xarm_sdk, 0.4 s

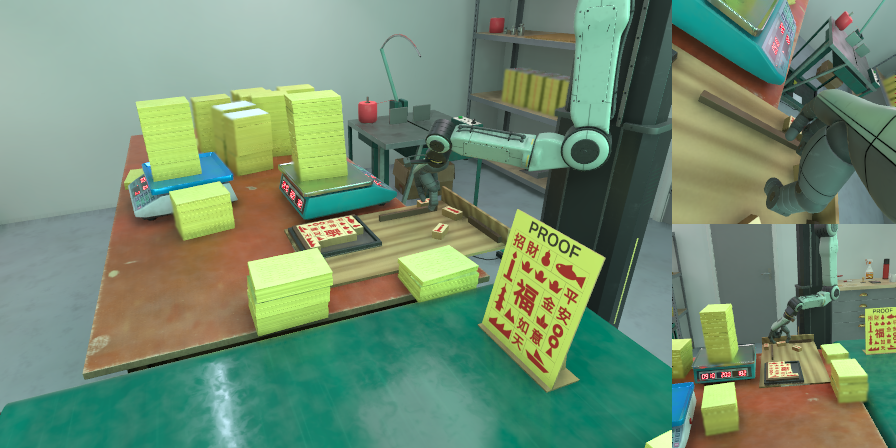R 170 -351 849, -6 12 -99, -43 -90 -8, 40, tips 19 15 142, 19 97 142, 8 53 90, -13 49 80. Base. Camera 1111 614 1439, -48 -76 -44, -83 55 -4
arm.set_servo_cartesian([169.7, -351.1, 848.9, -175.5, 6.0, -25.2])
arm.set_gripper_position(298)
arm.move_thumb(19.3, 15.3, 141.5)
arm.move_index(19.5, 96.9, 142.3)
arm.move_middle(8.3, 52.5, 89.8)
arm.move_ring(-13.4, 48.7, 79.8)
base.move(0.0, 0.0, 0.0)

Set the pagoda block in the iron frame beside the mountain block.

arm.set_servo_cartesian([108.5, -334.4, 843.9, -179.0, 10.4, -3.7])
arm.move_thumb(19.0, 15.5, 141.1)
arm.move_index(20.1, 96.5, 142.2)
arm.move_middle(8.3, 52.5, 89.9)
arm.move_ring(-13.4, 48.7, 79.1)
